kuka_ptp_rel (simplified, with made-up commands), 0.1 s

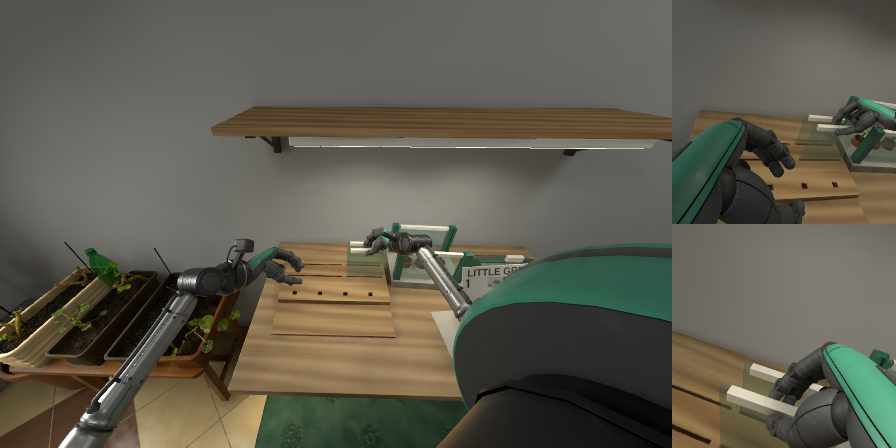R joints 0 27 18 90 38 -45 20, 519 -448 161, 38 31 -87, 83 -54 17, 9, tips 15 33 125, 24 57 126, 6 56 125, -10 40 62, -21 40 56. L joints 36 10 -48 87 58 -50 35, 458 -166 263, -32 -69 -65, -91 42 0, 30, tips 15 -24 124, 24 -69 125, 6 -69 125, -10 -40 66, -22 -39 60. Torso joints 440. Base. Head -31 36. Camera 76 -46 696, 69 -42 -58, -52 -85 0

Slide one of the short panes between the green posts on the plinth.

R: PTP_REL {A1 -0.46, A2 -1.43, A3 1.03, A4 4.35, A5 -4.76, A6 -3.14, A7 4.65}
R: GRIP(0.0)
R: SET_ring({ring_x 0.1, ring_y 0.0, ring_z -1.1})
R: SET_little({little_x -0.2, little_y -0.1, little_z -1.2})
L: GRIP(30.1)
